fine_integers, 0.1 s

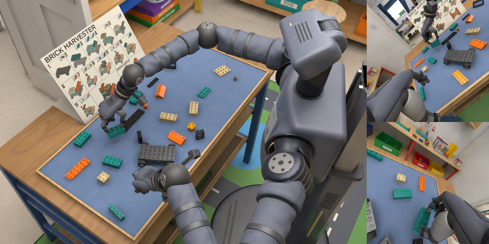R 651 6 827, 0 0 -100, 71 71 0, 22, tips 15 22 124, 15 72 125, 7 44 65, -10 41 58, -22 41 53. L 424 245 881, 0 -1 -100, -91 42 0, 76, tips 15 -1 124, 24 -92 125, 7 -93 125, -10 -40 66, -22 -39 59. Base. Camera 191 772 1859, 17 -63 -76, -97 -25 0
65149,550,82652,12041,28979,-49,2161,1495,2154,12376,1496,7184,12514,663,4446,6501,-1027,4143,5810,-2161,4072,5283,42418,24509,88102,16860,-26429,88,7609,1506,-128,12437,2352,-9221,12525,663,-9253,12532,-994,-4030,6583,-2171,-3945,5905,0,0,0

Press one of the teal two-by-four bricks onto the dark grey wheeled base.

59639,2146,83383,6942,30626,28,640,1597,2856,12278,1599,6534,12415,665,4464,6561,-1054,4156,5862,-2095,4036,5281,42430,24528,88086,16865,-26428,81,7596,1517,-65,12434,2350,-9218,12523,668,-9257,12533,-998,-4021,6582,-2145,-3944,5878,4,0,-2
